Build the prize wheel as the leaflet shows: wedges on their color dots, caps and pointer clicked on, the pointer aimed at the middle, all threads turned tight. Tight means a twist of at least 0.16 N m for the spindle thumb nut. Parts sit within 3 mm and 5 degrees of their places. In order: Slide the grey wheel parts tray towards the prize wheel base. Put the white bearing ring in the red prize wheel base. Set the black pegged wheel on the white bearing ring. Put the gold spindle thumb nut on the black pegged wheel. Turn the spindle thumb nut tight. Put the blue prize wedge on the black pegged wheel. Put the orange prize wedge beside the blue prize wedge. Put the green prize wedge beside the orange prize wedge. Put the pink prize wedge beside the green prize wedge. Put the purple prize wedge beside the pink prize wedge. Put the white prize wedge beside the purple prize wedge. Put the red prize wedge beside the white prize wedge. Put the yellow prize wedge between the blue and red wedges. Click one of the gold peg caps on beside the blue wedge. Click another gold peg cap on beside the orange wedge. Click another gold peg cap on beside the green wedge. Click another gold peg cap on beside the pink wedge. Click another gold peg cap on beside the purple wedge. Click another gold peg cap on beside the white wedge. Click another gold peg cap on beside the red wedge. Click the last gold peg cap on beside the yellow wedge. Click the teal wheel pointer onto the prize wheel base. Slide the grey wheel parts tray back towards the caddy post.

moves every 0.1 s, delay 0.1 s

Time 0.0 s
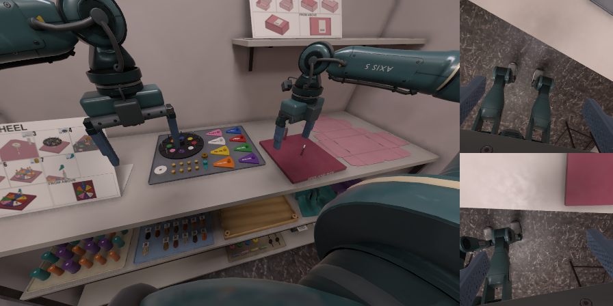C537 R546563348499600501587500549110e607514304 L456549316500600500587500549110e406505261 E471538

hold
R500503500 L500503500
R500510500e500509500 L500510500e500509500
R500518500e500518500 L500518500e500518500
R500521500e500522500 L500521500e500522500
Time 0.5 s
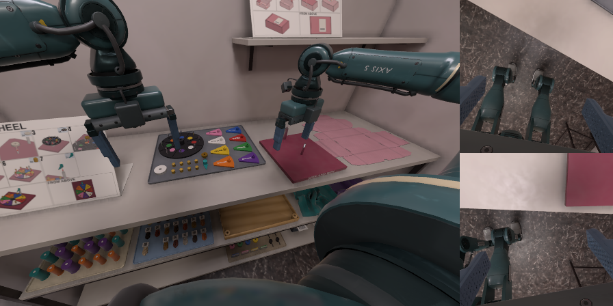C537 R546563348499600500587500549110e608513304 L456550316500600500587500549110e405504262 E471538

R500517500e500519500 L500517500e501519500
R500511500e500512500 L500511500e501512500
hold
R500500500
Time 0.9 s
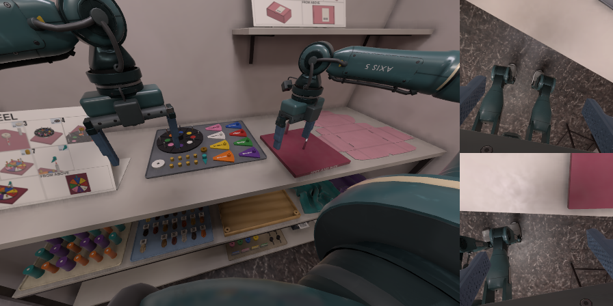C538 R546563348499600501587500549110e608514304 L456549316500600500587500549110e406505261 E471538

hold
hold
L496504497500498500460
L491507493500496500460
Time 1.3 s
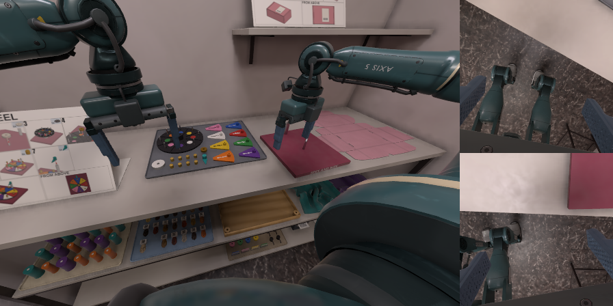C537 R546563348499600501587500549110e607514304 L456549316500600500587500549109e406505261 E471538

L485512489500493500460
L480516486500490500460
L473521481500486500460
L468523477500483500460
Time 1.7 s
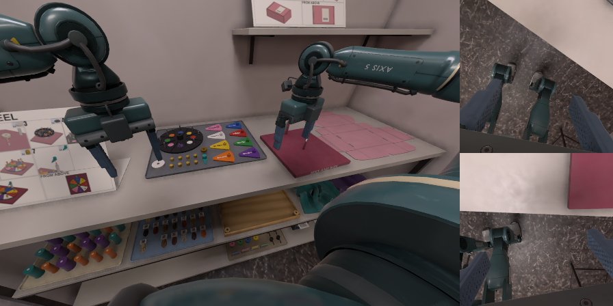C537 R546563348499600500587500549110e607514304 L449555311500600500581500559073e399507257 E471538

L462525473500481500460
L459526471500479500460e468511462
L456525469499478500464e470511458
L456522468500477500500e472512454
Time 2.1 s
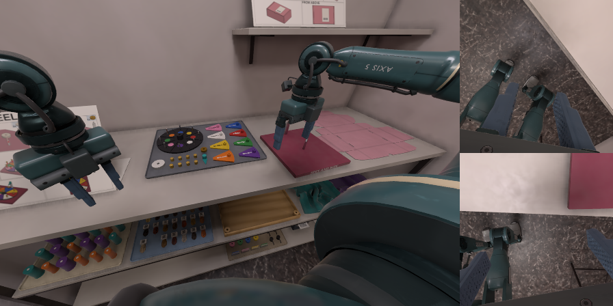C537 R546563348499600500587500549110e608514304 L433566299500600500560500580037e386512244 E471538

L455520467500477500500e475514452
L454519467500477500500e479515450
L453516467499477500500
L454512467499477500500
